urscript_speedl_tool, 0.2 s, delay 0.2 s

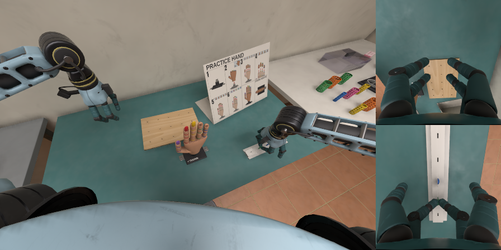R 353 522 241, 21 97 9, 38 0 -93, 112, tips 19 -66 131, 19 66 131, -19 7 131, -19 -8 130. L -286 367 297, 0 100 0, -21 0 98, 33, tips 19 24 131, 19 -25 131, -19 -24 131, -19 24 131. Base. Camera 566, 0 83 55, 100 0 0

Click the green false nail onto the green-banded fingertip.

speedl(in_tool([0.001, 0.000, -0.005, 0.00, 0.00, 0.00]), a=5) # right
rq_move(0) # right
set_thumb([0.000, 0.000, 0.000]) # right
set_index([0.000, 0.000, 0.000]) # right
set_middle([0.000, 0.000, 0.000]) # right
set_ring([0.000, 0.000, 0.000]) # right
speedl(in_tool([0.000, 0.000, 0.000, 0.00, 0.00, 0.00]), a=5) # left
rq_move(181) # left
set_thumb([0.000, 0.000, 0.000]) # left
set_index([0.000, 0.000, 0.000]) # left
set_middle([0.000, 0.000, 0.000]) # left
set_ring([0.000, 0.000, 0.000]) # left
set_base([0.000, 0.000, 0.00])
